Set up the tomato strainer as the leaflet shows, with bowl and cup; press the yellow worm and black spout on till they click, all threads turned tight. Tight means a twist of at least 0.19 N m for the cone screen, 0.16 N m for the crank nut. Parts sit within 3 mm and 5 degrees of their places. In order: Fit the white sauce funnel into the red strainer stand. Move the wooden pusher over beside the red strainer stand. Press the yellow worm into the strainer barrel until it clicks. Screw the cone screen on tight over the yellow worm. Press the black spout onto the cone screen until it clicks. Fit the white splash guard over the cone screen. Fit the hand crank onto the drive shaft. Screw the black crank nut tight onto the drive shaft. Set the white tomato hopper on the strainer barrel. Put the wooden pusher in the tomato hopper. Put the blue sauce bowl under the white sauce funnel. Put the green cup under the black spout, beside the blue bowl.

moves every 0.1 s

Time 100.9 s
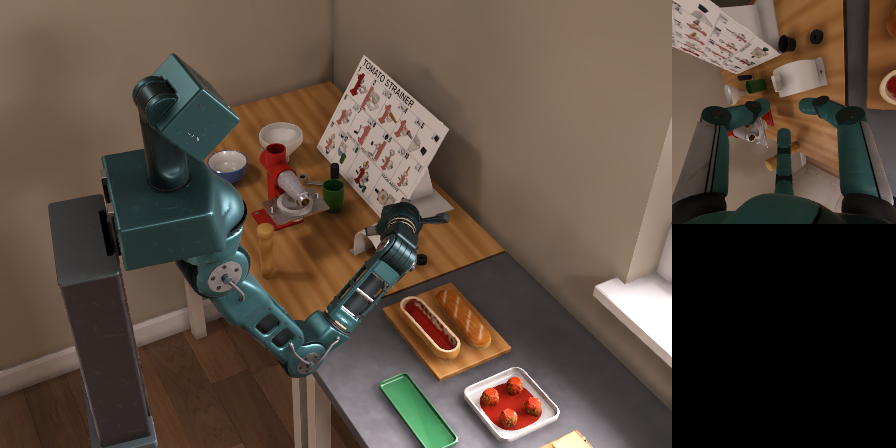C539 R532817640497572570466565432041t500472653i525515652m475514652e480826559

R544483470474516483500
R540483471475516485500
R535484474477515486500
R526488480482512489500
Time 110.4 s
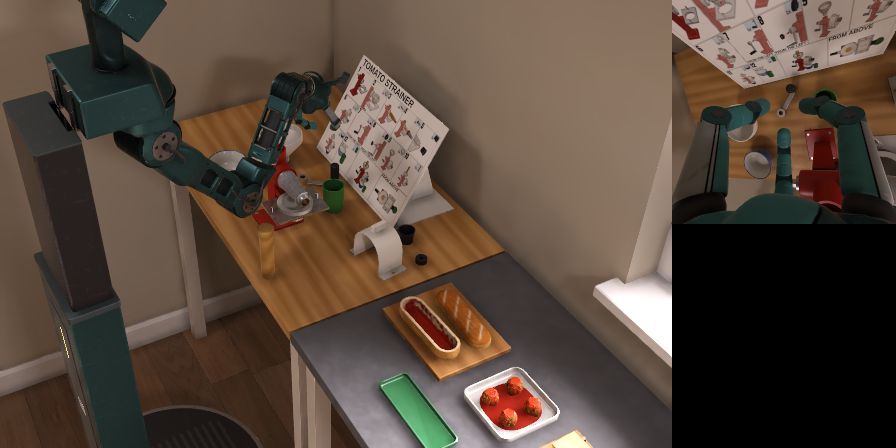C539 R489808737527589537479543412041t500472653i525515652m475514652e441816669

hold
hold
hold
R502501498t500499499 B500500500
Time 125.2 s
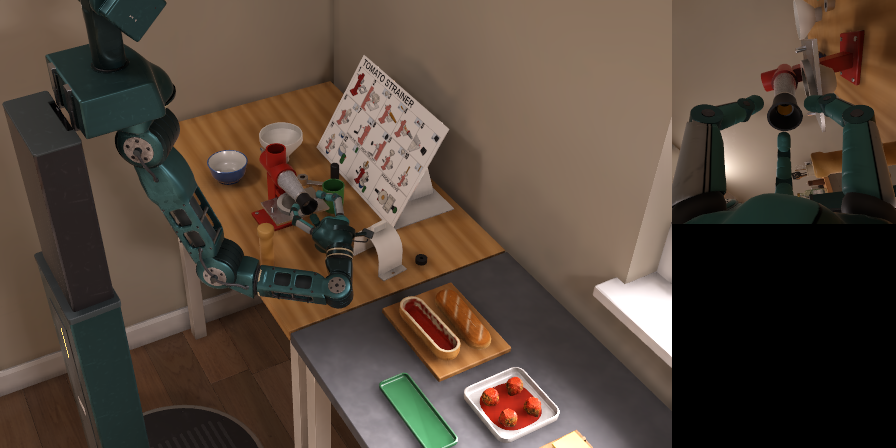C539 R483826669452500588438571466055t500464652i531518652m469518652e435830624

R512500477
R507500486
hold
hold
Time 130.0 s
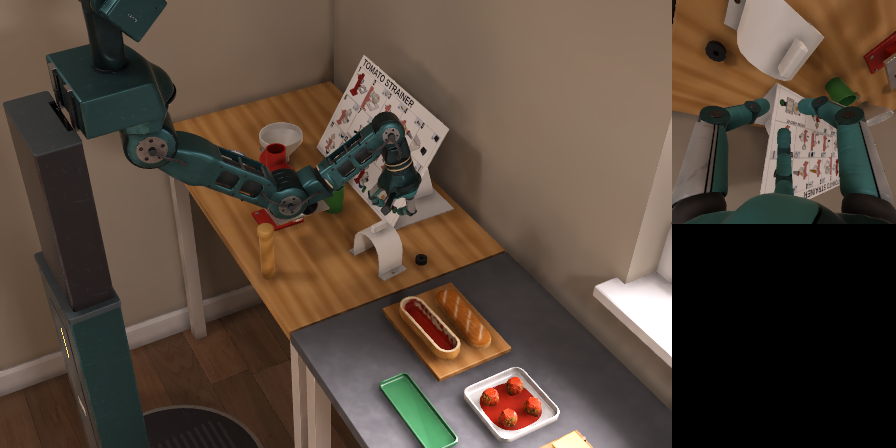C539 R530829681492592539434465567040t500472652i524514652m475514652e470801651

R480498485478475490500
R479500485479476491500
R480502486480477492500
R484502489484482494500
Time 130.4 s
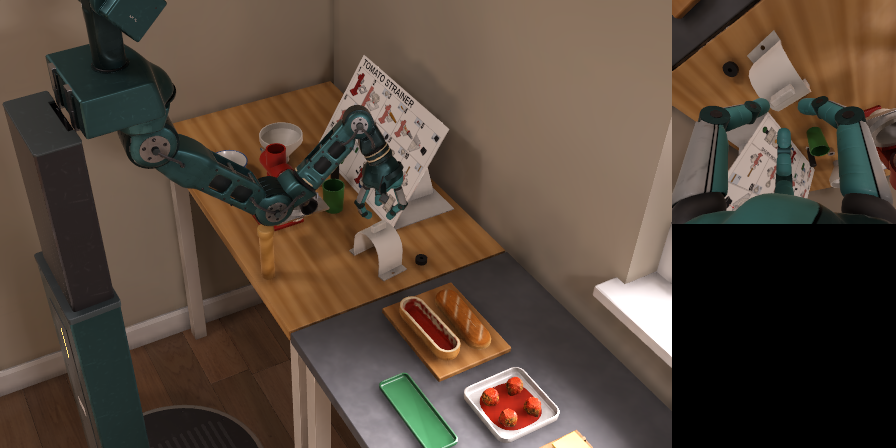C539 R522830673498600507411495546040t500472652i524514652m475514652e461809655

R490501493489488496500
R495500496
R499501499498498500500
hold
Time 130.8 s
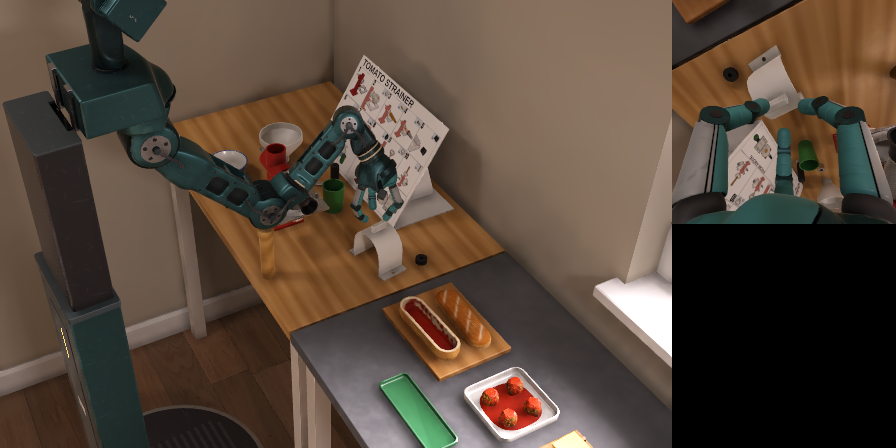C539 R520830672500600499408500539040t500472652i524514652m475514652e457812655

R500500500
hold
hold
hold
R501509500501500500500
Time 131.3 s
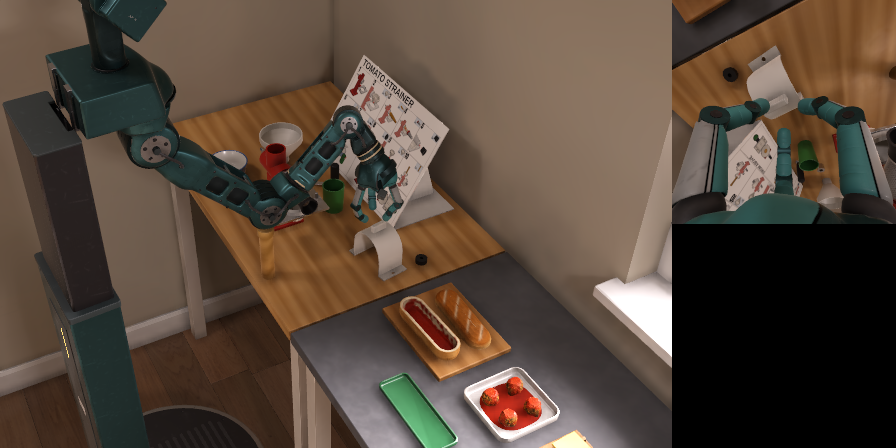C539 R520830672500600500408500539040t500472652i524514652m475514652e457812655

R501517499
R500518499
R500515500
R500513500
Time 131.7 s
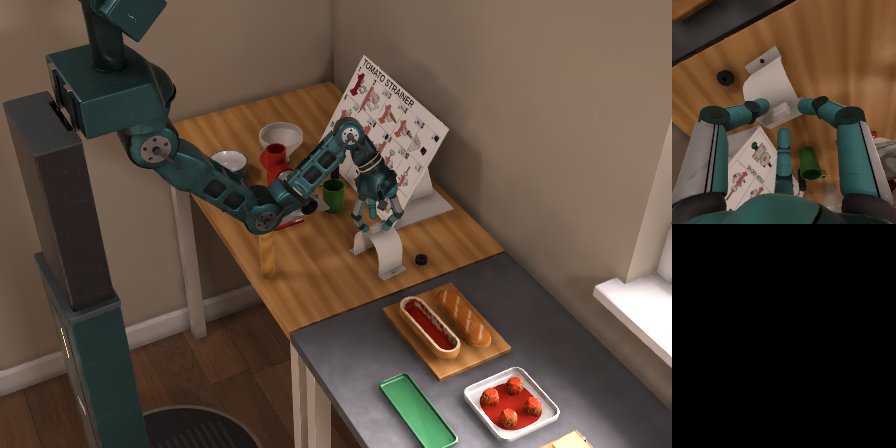C539 R520838671500600500408500539040t500472652i524514652m475514652e454815654

R499511500
R500506500
hold
hold
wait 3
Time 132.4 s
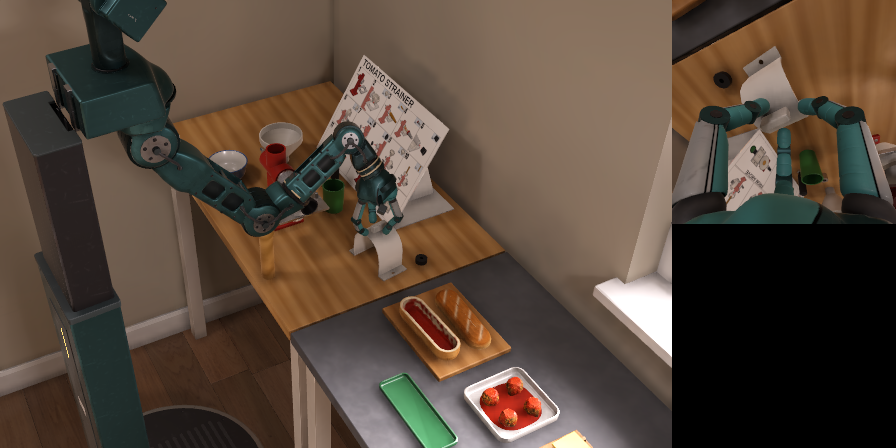C539 R520840671500600500408500539040t500472652i524514652m475514652e453816653

hold
Rt500505500i496498500m504497500
Rt500511500i491495500m509495500
Rt500512500i490494500m510494500
Rt500512500i490494500m510494500
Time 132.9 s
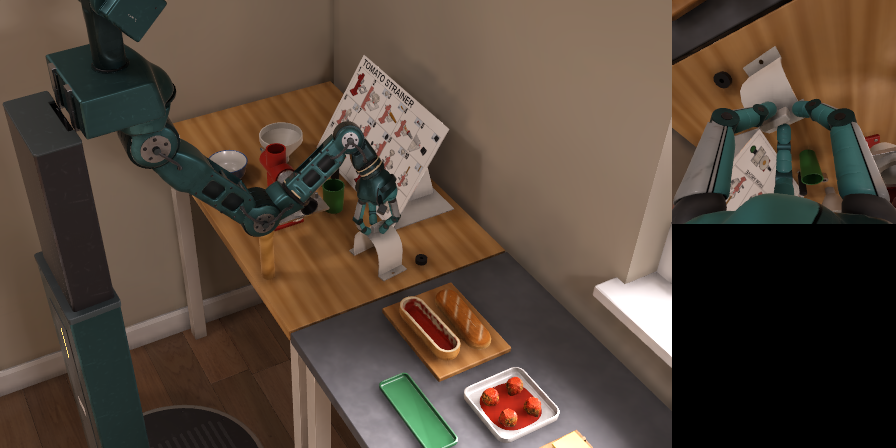C539 R520840671500600500408500539021t500482652i516509652m483510653e453816653

Rt500504499i495497498m505497498
Rt500516492i480489488m520488488
Rt500528481i467481472m534480471
Rt500536473i460477460m541476458
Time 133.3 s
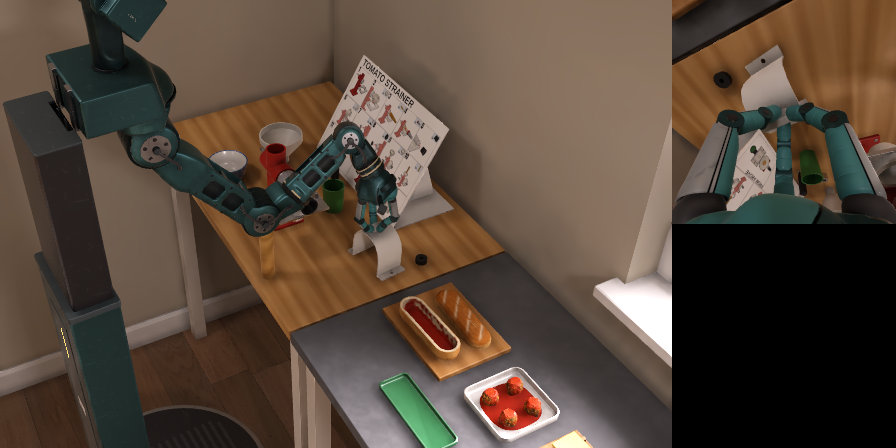C539 R520840671500600500408500539008t500488651i509505650m488507651e453816653

Rt500530479i466481470m536479467
Rt500525484i473484478m531482475
R500494500i474485479m530482476
R500482500
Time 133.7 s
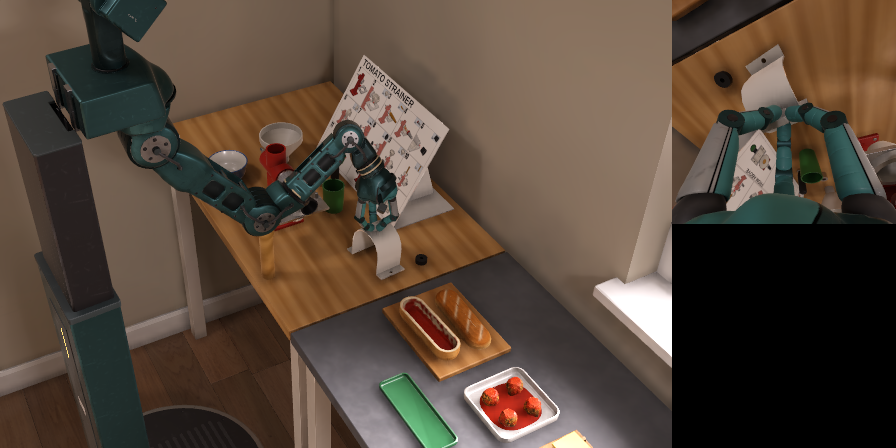C539 R520838671500600500408499539007t500488651i509505650m488507651e454816653

R502473499501502499500
R505471498502505499500
R512472495505512499500t500528481i470482474m534480470
R522477490510521499500t500531477i467481468m537478464
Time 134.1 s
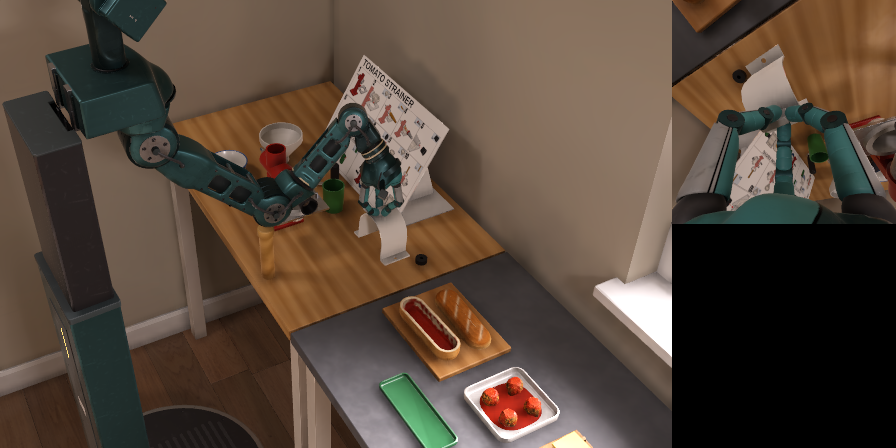C539 R524826670502600506414498551007t500488651i509505649m489507651e460810655

R530483487513528498500t500534474i464479464m540476459
R534488485514530497500m539476459
R535491484514531497500m539476459
R534493484514532497500m539476459
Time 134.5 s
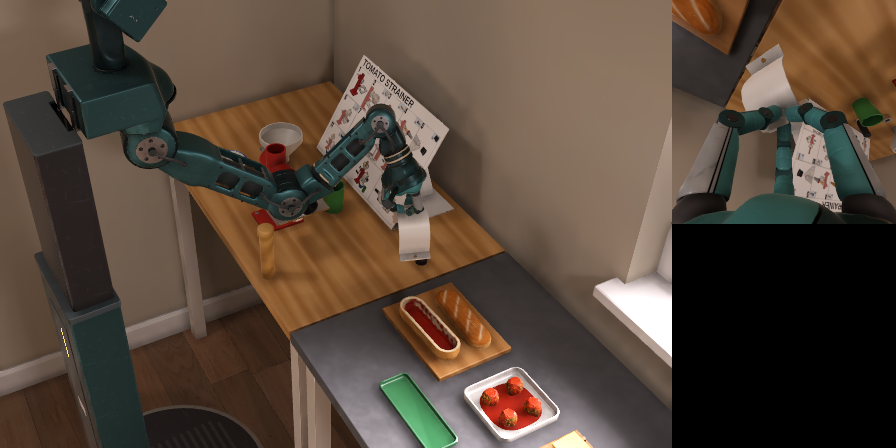C539 R540821664512596525445486582007t500488651i509505649m489507651e470801650

R533494485514532497500
R533495484514531497500
R533495483514531497500
R531495483515532498500m539476459
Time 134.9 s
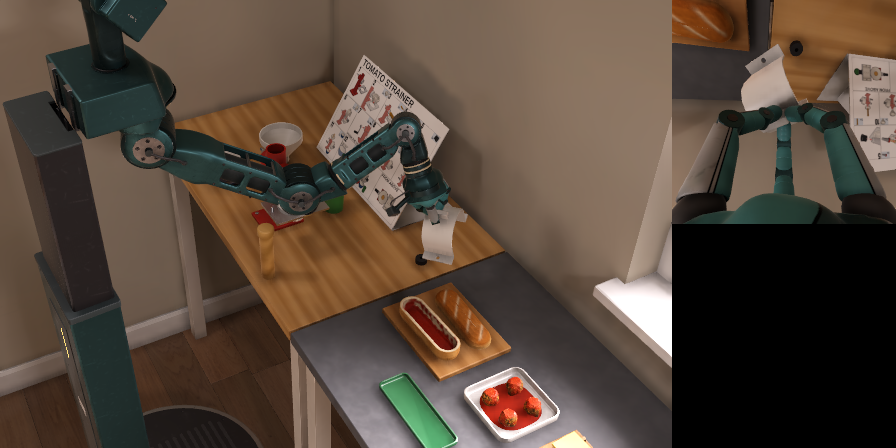C539 R555819658529589535488467594007t500488651i509505649m489507651e477793644

R529494483515532498500m539476459
R527494482514532498500m539476459
R525493482514532499500m539476459
R522492482514532500500m539476459
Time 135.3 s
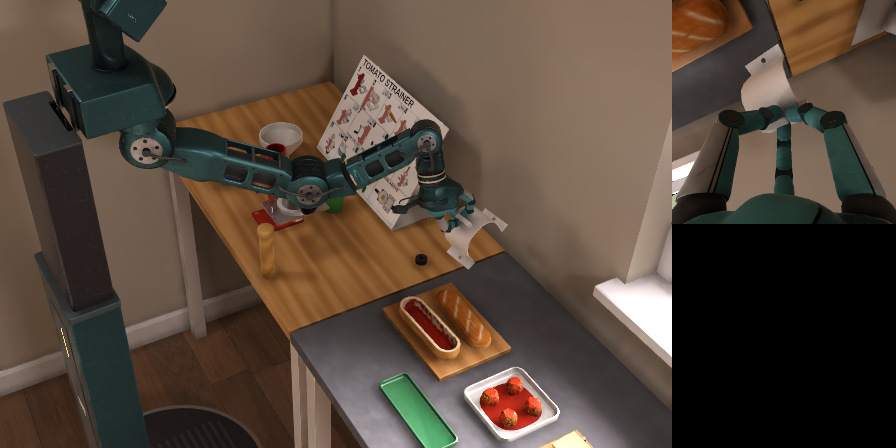C539 R567816650548581535531448579007t500488651i509505649m489507651e483784638

R520492480514532501500m539475459
R517491480514532502500i465479465m539475459
R514489479514531502500t499531477i468481470m536477464
R512488479514531502500t499534474i465479465m539475459
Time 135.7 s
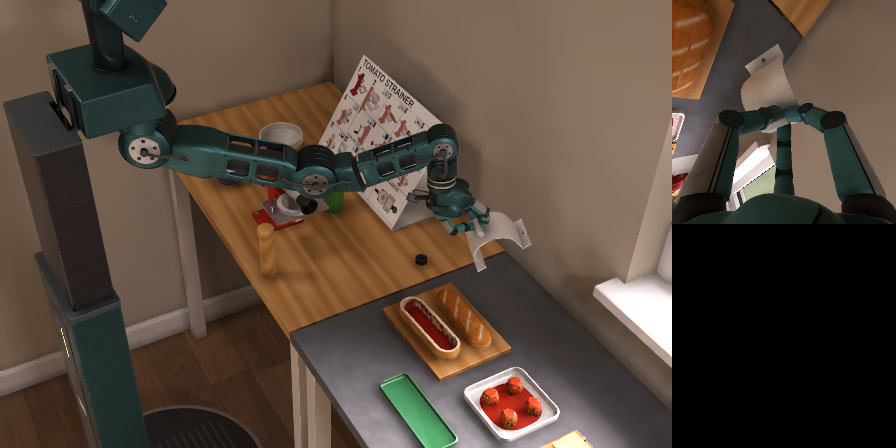C539 R575812641560576525563436544007t500488650i509505649m489507651e487773633

R509487479514532502500t499532476i466480468m537476462
R507486479514532503500m537476462
R504485479515531504500t499534474i465479465m539475459
R502484478515531504500t499534474i465479465m539475459
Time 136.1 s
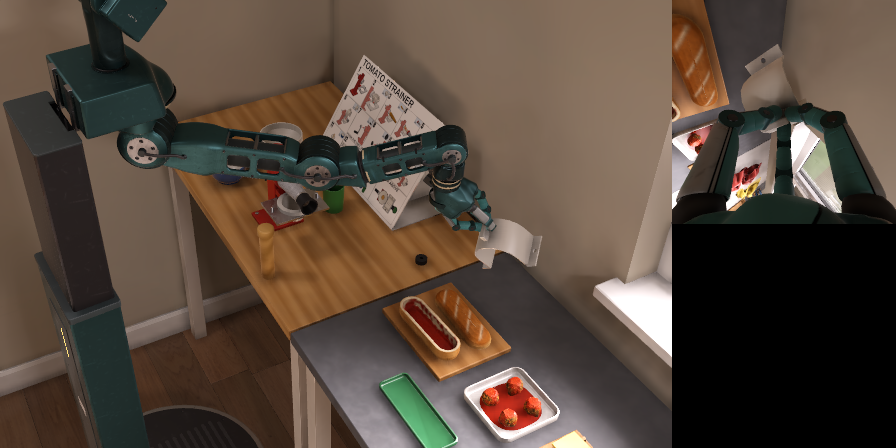C539 R578806632564576512577436495007t500488650i509505649m489507651e489764627

R501483478514531504500t499534474m539475459
R499482478514531505500t499534474m539475459
R498481477515531505500t499534474m539475459
R497481477515531505500t499534474m538475459
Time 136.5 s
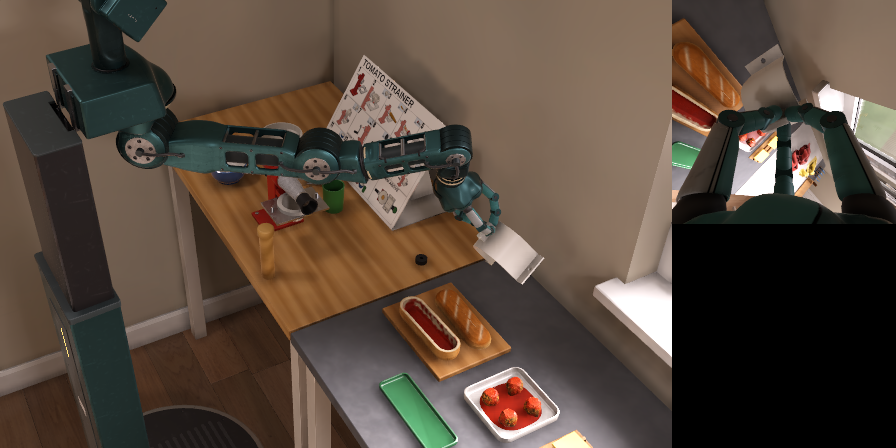C539 R578798621560580499567448447007t500488650i509505649m489507651e490755621

R496481478514530505500t499534474m538475459
R495482479514529505500t499534474i465479466m538475459
R496485482512524504500i465479466m538474459
R497488488508518502500t499534473i465479466m538474458
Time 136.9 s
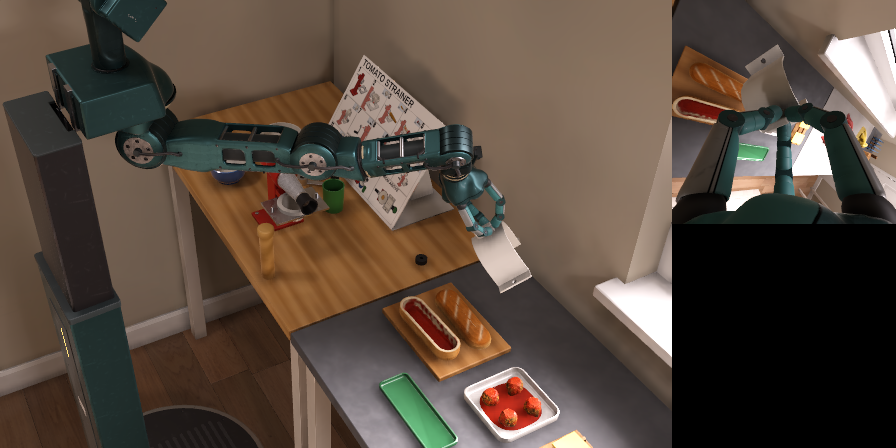C539 R576791613552585492542466416007t500488650i509505649m489507651e489748615

R498493494505510502500t499534473i465479466m538474458
R499498498502504501500t499534473i465479466m538474458
R500499499t499534473i465479466m538474458
Rt499534473i465479466m538474458
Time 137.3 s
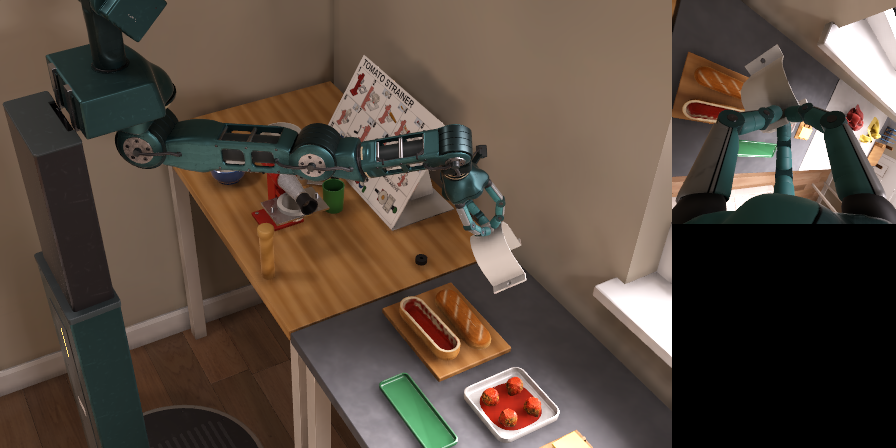C539 R575790612551586491537469413007t500488650i509505649m489507650e489748613

Rt499534473i465479466m538474458
Rt499534473i465479466m538474458
Rt499534473i466479467m538474458
Rt499534473i466479467m539474458
Rt499534473i466479467m539474458
Rt499534473i466479467m538474458
Rt499534473i466479467m538474458
Rt499534473m539474458 B497500503
Rt499534473m539474458 B489500512
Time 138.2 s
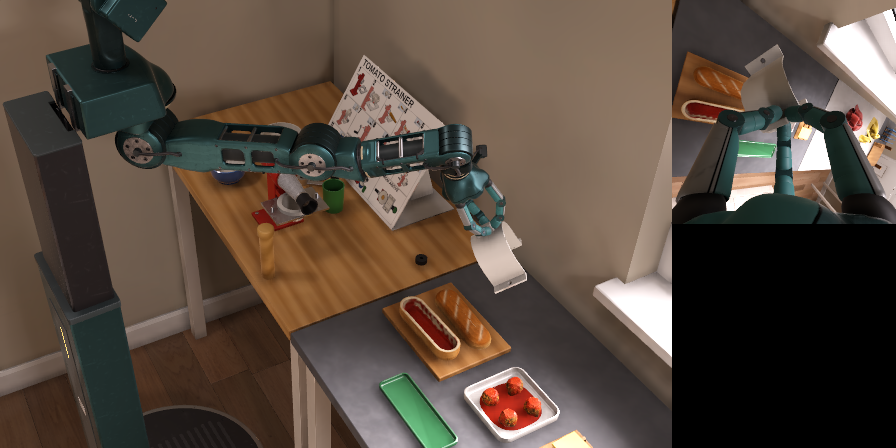C539 R575790612551586491537468413007t500488650i509505649m489507651e489747613

Rt499534473m539474458 B477499526
R497497500t499534473m539474458 B465499540
R495496500t499534473i466480468m539474458 B454498550
R495496499t499533475i468481471m537474461 B446497559
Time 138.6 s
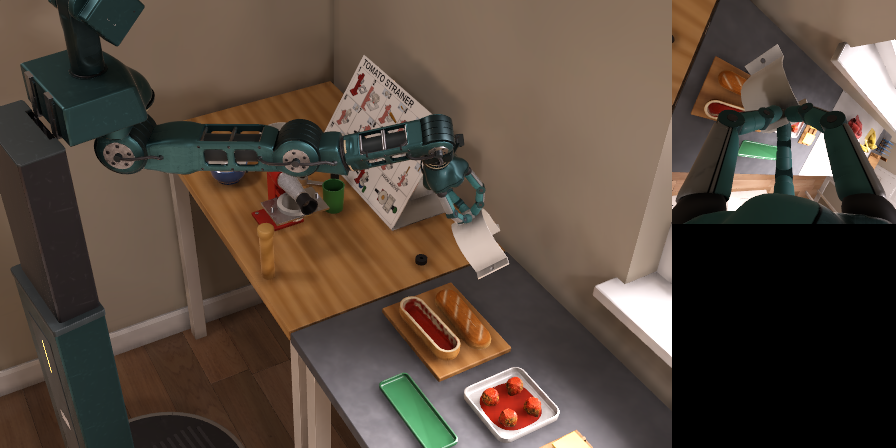C539 R564790625551586496547468417007t500488650i509505649m489507651e477747617

Rt499528480i474484479m532476469 B441496566
Rt499527481i475484481m531477471 B438496568
R501501500t499530478i471482476m534475466 B437496568
Rt499533474i467480470m537474460 B439496566
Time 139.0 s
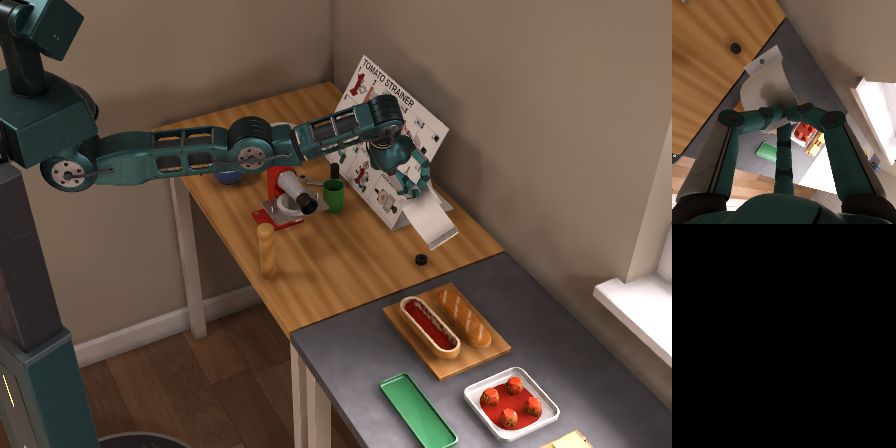C539 R536790645551586507563468429007t500488650i509505650m489507651e454748619

Rt499535472i466479467m539473457 B443497562
Rt499535473m539473457 B449497554
R502501500t499535472m539473457 B458498546
Rt499531477i471482475m535475464 B469498534
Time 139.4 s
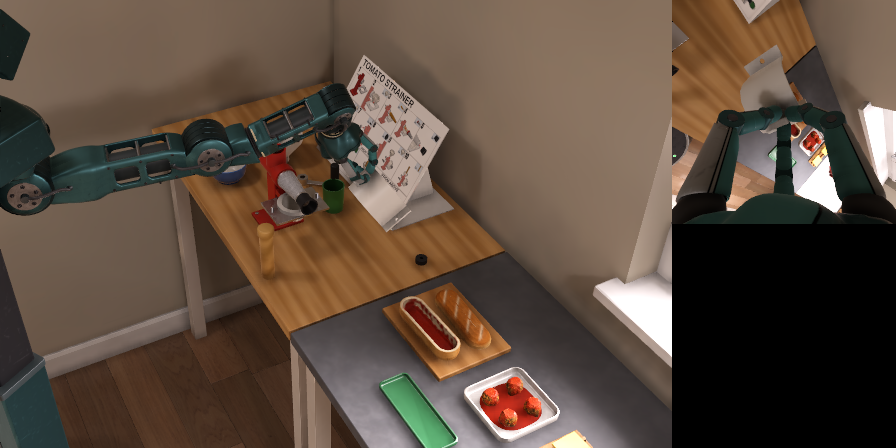C539 R511789656549585516574468441007t500488650i509505650m489507651e435748617

R503502501t499526482i477486482m529477472 B480499521
R503502502t499526483i477486483m529477473
R503502501t499526483i477486483m529477473
Rt499526483i477486483m529477473
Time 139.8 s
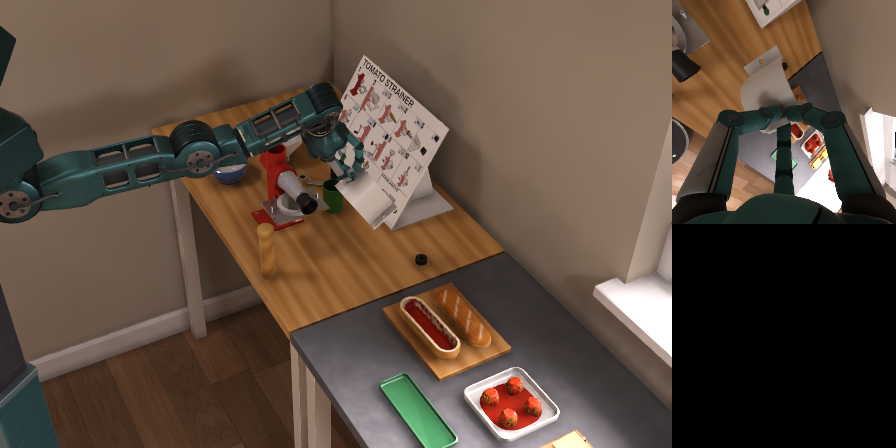C539 R506790657549586518576468443007t500488651i509505650m489507651e431747615

Rt499526482i477485482m529477472
Rt499527482i477486483m529477473
Rt499527482i477486483m529477473
Rt499527482i477486483m529477473
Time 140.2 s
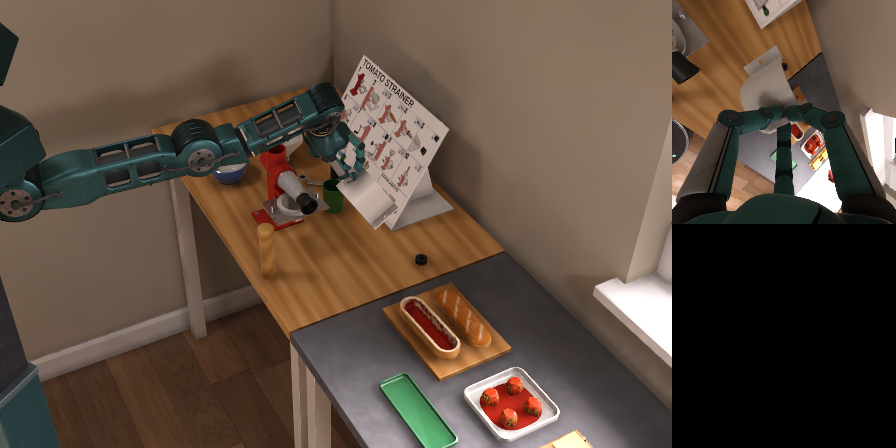C539 R506790658549586518576468444007t500488651i509505650m489507651e431747615

Rt499527482i477486483m529477472
Rt499527482i477486483m529477472
R500500500t499527482i477486483m529477472
R499499500500501500500t499527482i477486483m529477472
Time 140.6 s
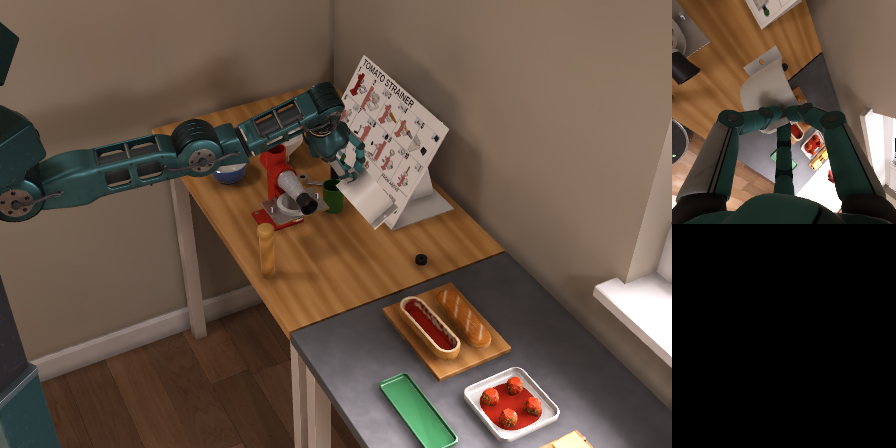C539 R506790658548586518576468444007t500488651i509505650m489507651e431747616

R495498504501507503500t499527482i477486483m529477472
R491497510501513506500t499527482i477486483m529477472
R486495516502520509500t499527482i478486483m529477472
R482494520503526511500t499528480i476485481m531476470
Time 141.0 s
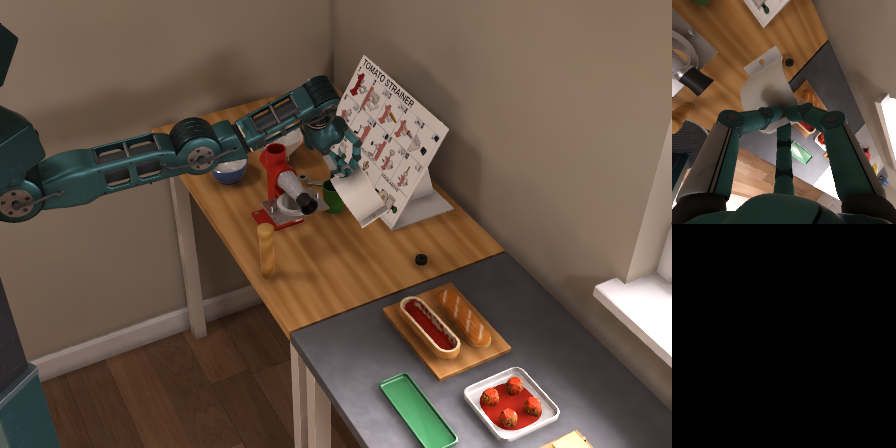C539 R503789661544589510567476430007t500488651i509505650m489507651e430748619

R479494521504529511500t499531476i472482476m534474464
R478494521504530512500t499534473i468480471m537473459
R477494520504531512500t499535471i467480469m539473456
R477494520505531511500t499535472i467480469m538473456
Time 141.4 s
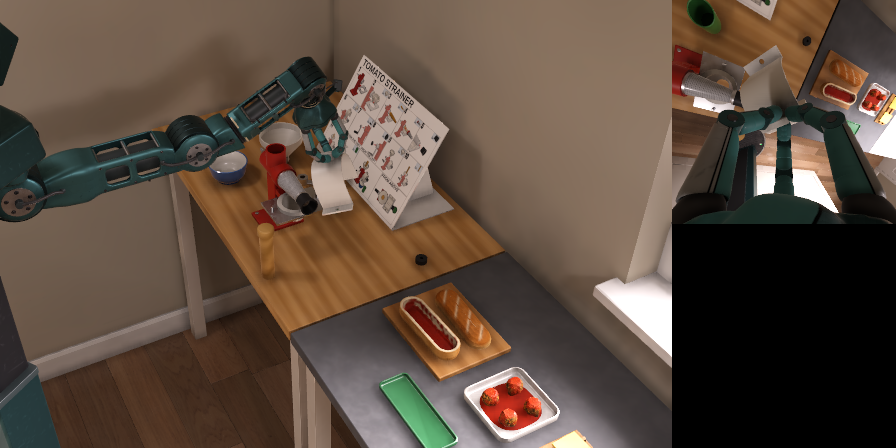C539 R493786670529596499532489406007t500488650i509505650m489507651e426752626

R477495520506531511500t499535472i467480469m538473456
R477495520506531511500t499535472i467480469m538473456
R478498520506531511500t499535472m539472456
R479500520506530511500t499535472i467480470m539472456
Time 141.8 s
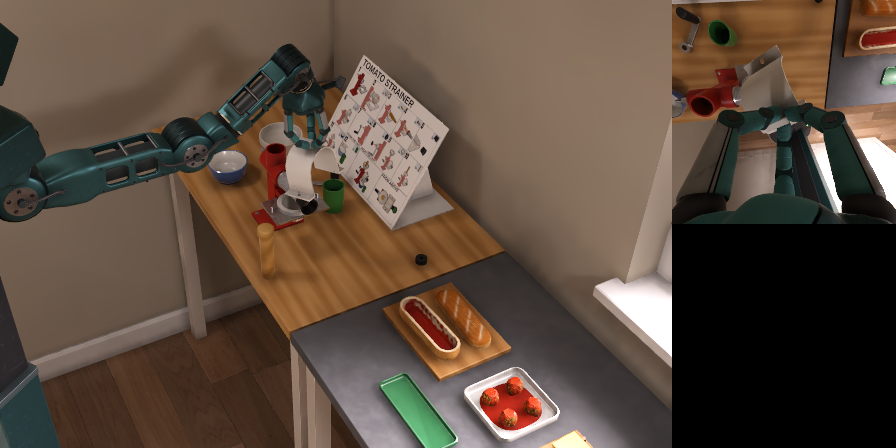C539 R482785679511599497486499401007t500489650i509505650m489507651e423756631

R480504519506529511500t499535472i467480470m539472456
R482509517506527510500t499535472i467480470m538472456
R488516512504518506500t499535472i468480470m538472456
R494523505501508503500t499535472i468480470m539472456
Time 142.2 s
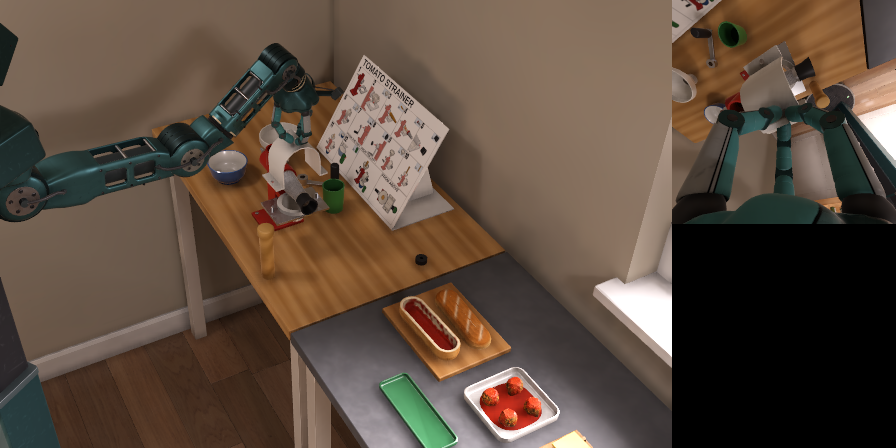C539 R474789686498600503451502413007t500489650i509505650m489507651e420763635

R498527501t499535472i468480470m539472456
R500528500t499534474i470481473m537473459
R500525500500500500500t499529479i476485481m532475467
R500520500t499527482i479486485m529476472
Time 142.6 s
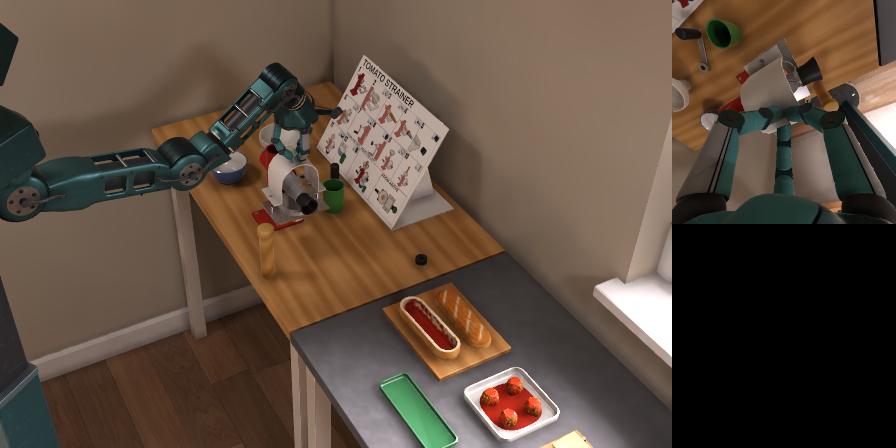C539 R474800686496600503449501414007t500488650i509505650m489507651e418771634

R499512500t499527482i479486485m529476472
Rt499527481i479486484m529476471
Rt498527481i479486484m529476471
Rt498527481i479486484m529476471
Rt498527481i479486484m529475471
Rt498527481i479486484m529475471
Rt498527481i479486484m529475471
Rt498527481i479486484m529475471
Rt498527481i479486484m529475471
Rt498527481i479486484m529475471
Rt498527481i479486484m529475471
Rt498527481i479486484m529475471
R500500500t498527481i479486484m529475471
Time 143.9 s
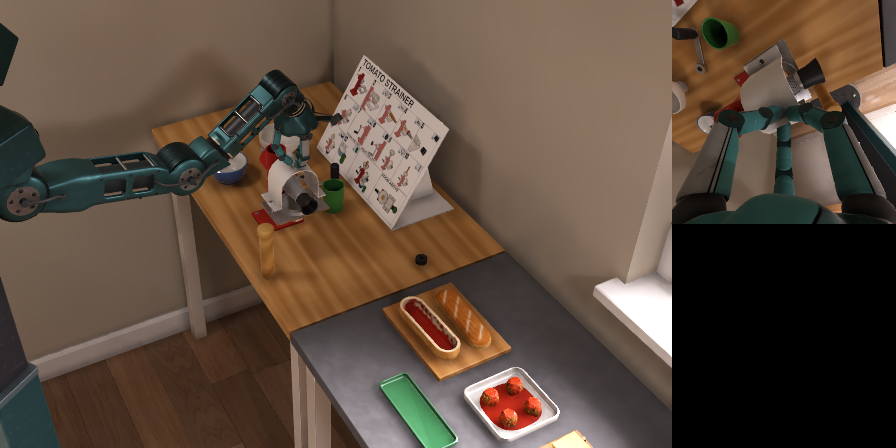C539 R474803686496600503449501414007t500488650i509505650m489507651e417773634

R501503500499501499500t498527481i479486485m529475471
R501505500t498527481i479486485m529475471
R500506500499500499500t498527481i479486485m529475471
R500505500t498527481i479486485m529475471
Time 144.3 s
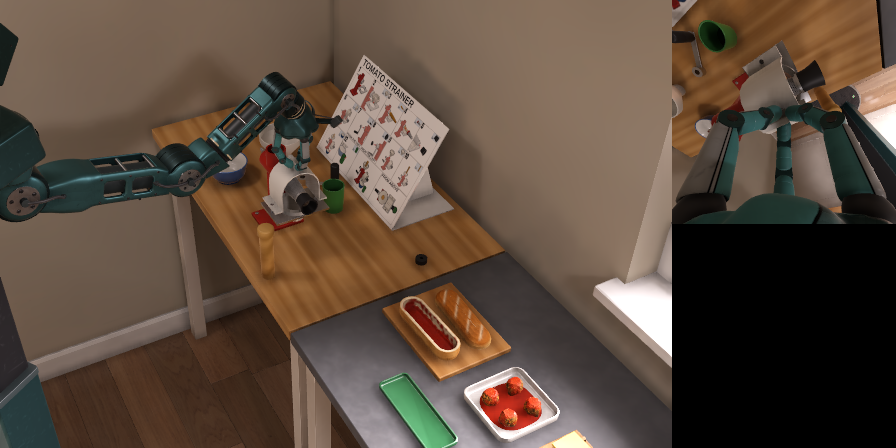C539 R474806686498600502449501414007t500488650i509505650m489507651e417774634

R500504500t498528481i479486485m529475471
R500504500t498528481i479486485m529475471
R500504500t498528481i479486485m529475471
R500503500t498528481i479486485m529475471
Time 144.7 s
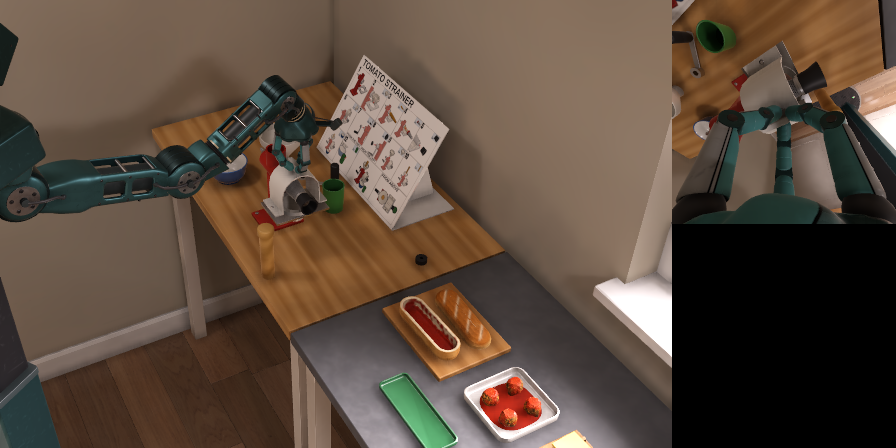C539 R474808686498600502449501414007t500488650i509505650m489507651e417775634

Rt498528481i479486485m529475471
Rt498528481i480486485m529475471
Rt498528481i480486485m529475471
Rt498528481i480486485m529475471
Rt498528481i480486485m529475471
Rt498528481i480486485m529475471
Rt498528481i480486485m529475471
Rt498528481i480486485m529474471
Rt498528481i480486485m529474471
Rt498528481i480487485m529474471
R500501500t498528481i480487485m529474471
R500505500t498528481i480487485m529474471
R499510500t498528481i480487485m529474471
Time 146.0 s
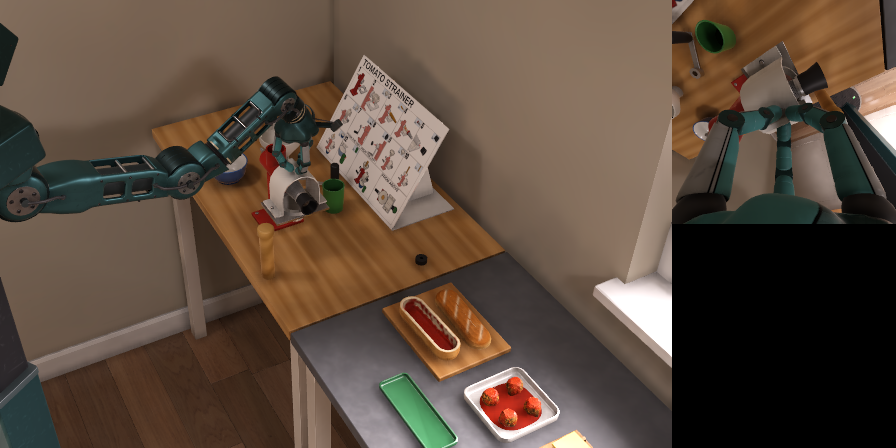C539 R474809686498600502449501414007t500488650i509505650m489507651e416776634

Rt498528480i480487485m529474470
R500502500t498528480i480487485m529474470
Rt498529479i478485483m531474468
Rt498531477i476484481m533473465
Rt498534474i472482476m536472460
Rt498536470i469480471m538471454
Rt498536470i469480471m538471454
Rt498536470i469481472m538471454
Rt498535472i469481472m538471454
Rt498534473i469481472m538471454
Rt499527481i476485481m534478469
Rt500510495i491494495m512490492
Rt500499500i500500501m500500501
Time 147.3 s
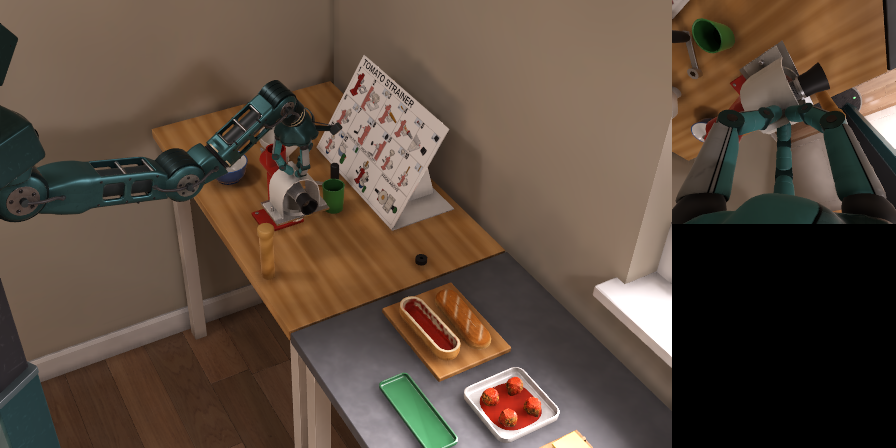C539 R474810686498600502449501414008t500487651i509505650m488507651e416777634

Rt500499500i501501500m499500500
Rt500499500i501501500m499501500
Rt500499499i502501499m499501499
Rt500495500i507504500m495503500
Rt500492500i508505501m494504500
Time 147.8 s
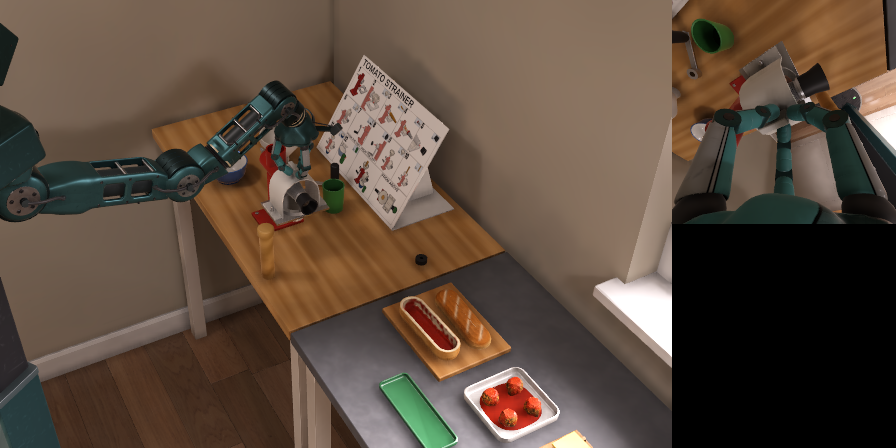C539 R474811686498600502449501414015t500484651i512507650m485509651e416777634

Rt500492501i507504502m494504501
Rt500496501i504503502m497502501
R500498500
R500488500t500500501i502501501
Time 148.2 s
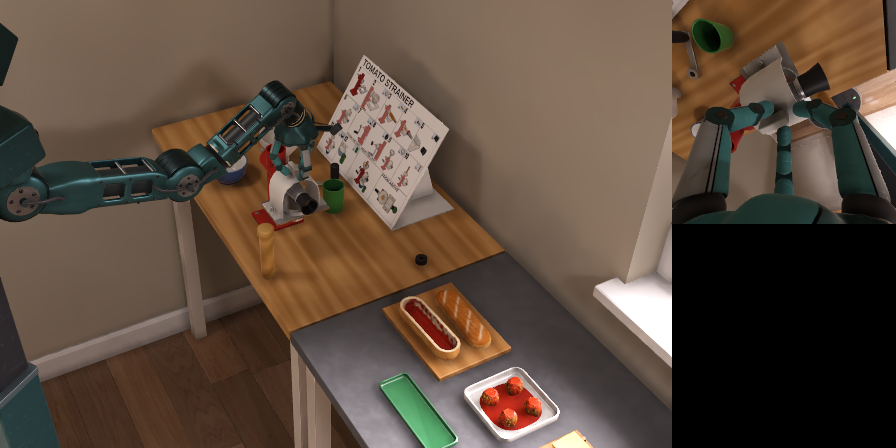C539 R474810686498600502449501414029t500477652i519511652m480512652e416777634

R501477498500499500500
R507474489499494497500
R515477477499488494500
R524483463498480490500
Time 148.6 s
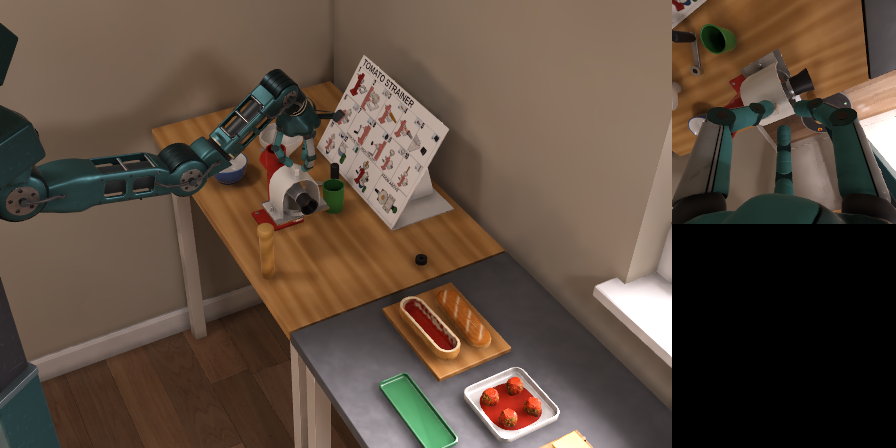C539 R477800681503600501457502410030t500477652i520511652m480512652e419773632

R531489451497474487500
R533494445496472486500
R532496443495472486500
R530497443494472486500
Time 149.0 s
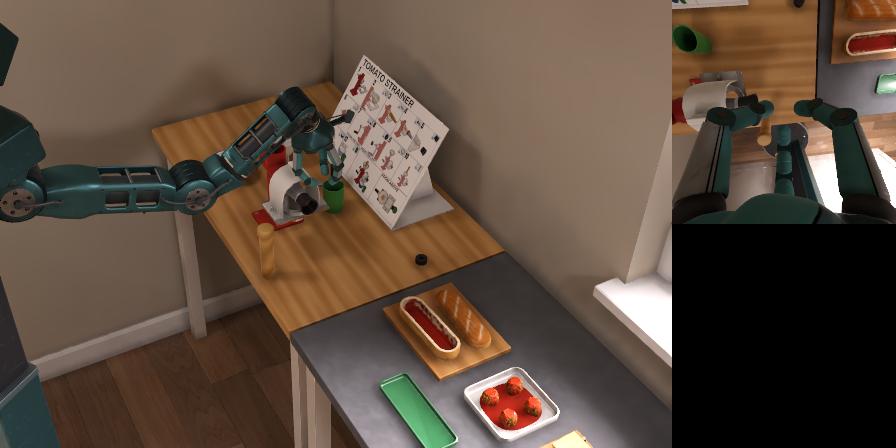C539 R492797659523597501497502400030t500477652i520511652m480512652e426774618

R529498443493473486500
R527499445493474487500
R524498449494476488500
R518498460495481490500
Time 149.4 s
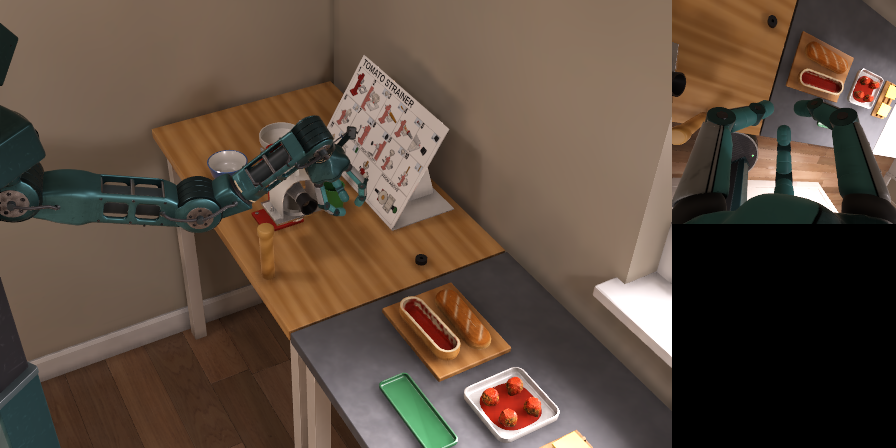C539 R505796635541591506535490407030t500477652i520511652m480512652e431773603

R511499473496488493500
R505500488498494496500
R501500497
hold
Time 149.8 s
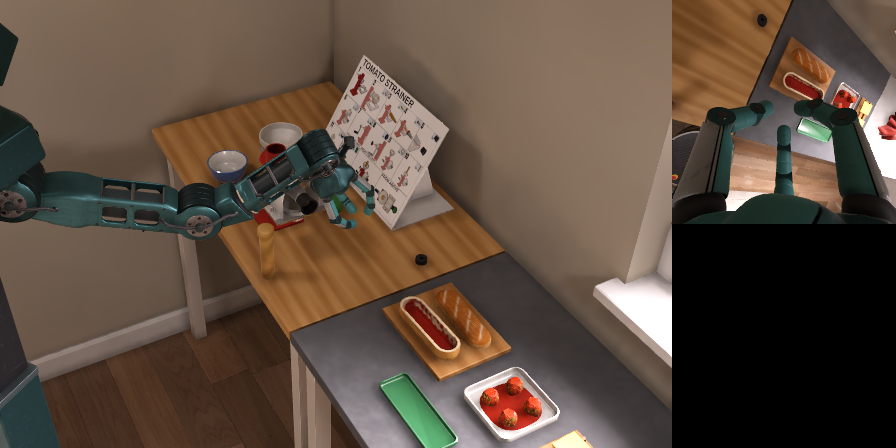C539 R509796628547588508545484412030t500477652i520511652m480512652e432773599

hold
hold
hold
hold
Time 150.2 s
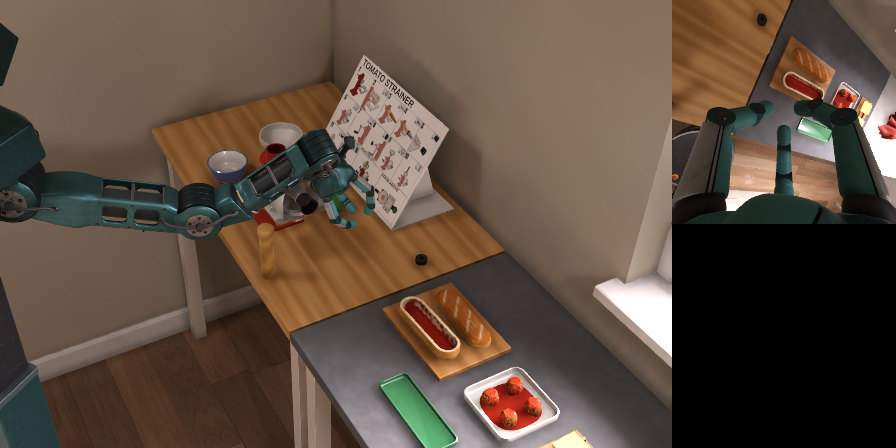C539 R509796628547588508545484412030t500477652i520511652m480512652e432773599

R500499501
R500495501e500494500
R500487500e500486500
R500480500e500479500
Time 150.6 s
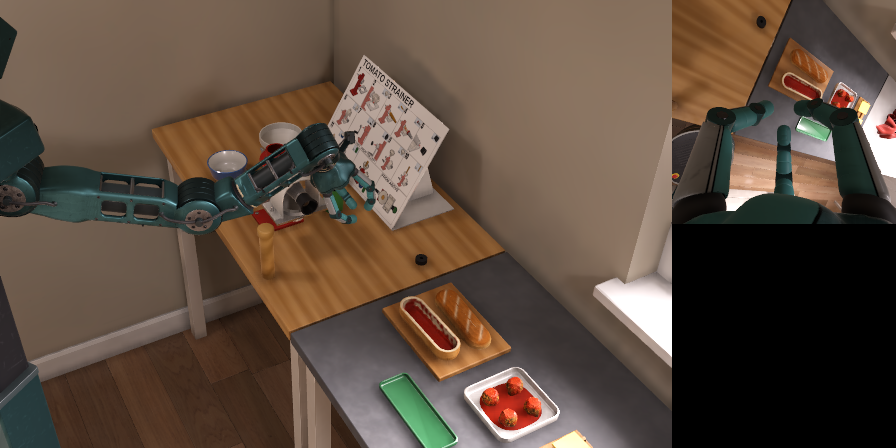C539 R509792628547588508545484412030t500477652i520511652m480512652e432770599

R499476500e500476500
R499475500e501476500
R500478500e500478500
R500484500e500483500
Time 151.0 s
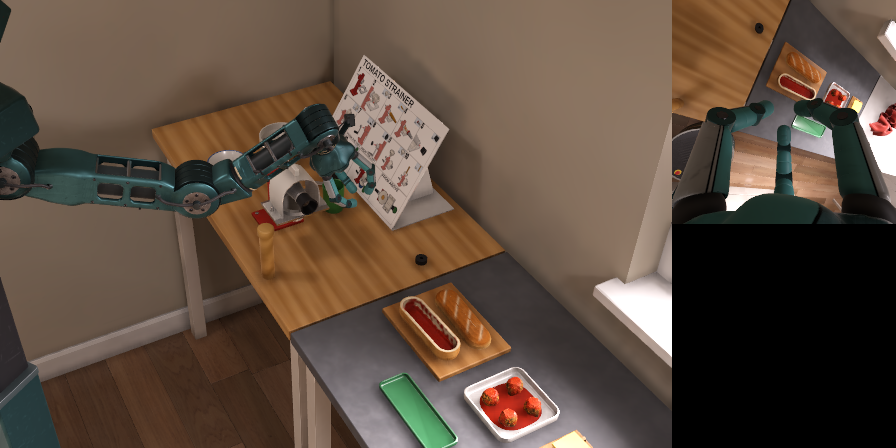C539 R509781628547588508544484412030t500477652i520511652m480512652e432759599

R500493500
hold
R500500500
hold
hold
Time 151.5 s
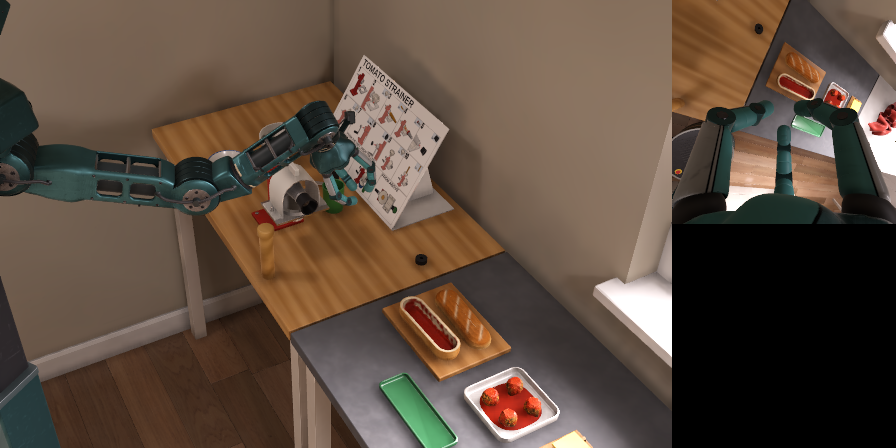C539 R509781628547588508544484412030t500477652i520511652m480512652e432758599

hold
B504500503
B511500508
B520500517
